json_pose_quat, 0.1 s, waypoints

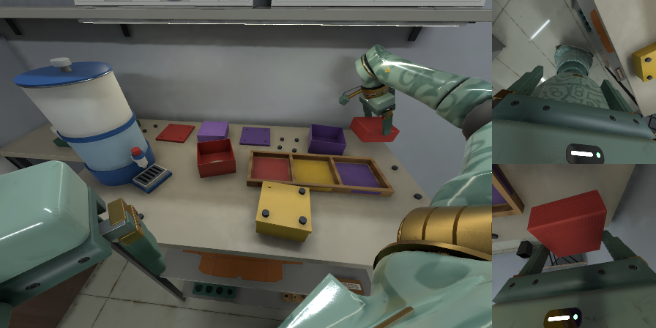R 362 -729 105, -27 -41 -87, 84 -55 0, 100. L 281 50 227, 0 0 -100, 0 -100 0, 110. Base. Head -35 43. Camera 180 -48 412, 60 -42 -68, -57 -82 0
{"right": {"position": [0.362, -0.729, 0.105], "rotation": [0.122, 0.851, 0.459, -0.224], "gripper": 0.100}, "left": {"position": [0.281, 0.050, 0.227], "rotation": [0.000, -1.000, 0.000, 0.000], "gripper": 0.110}, "base": [0.000, 0.000, 0.000], "head": [-0.612, 0.749]}

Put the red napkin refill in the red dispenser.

{"right": {"position": [0.405, -0.649, 0.125], "rotation": [0.119, 0.856, 0.449, -0.226], "gripper": 0.098}, "left": {"position": [0.281, 0.051, 0.227]}, "base": [0.000, 0.000, 0.001], "head": [-0.601, 0.748]}
